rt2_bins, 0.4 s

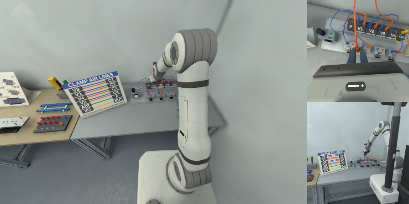R 675 100 216, 50 6 -86, 30 -95 11, 12. Base. Camera 1 147 755, 65 -3 -76, -4 -100 0

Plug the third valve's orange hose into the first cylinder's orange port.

0 136 138 111 134 110 134 255 128 128 128
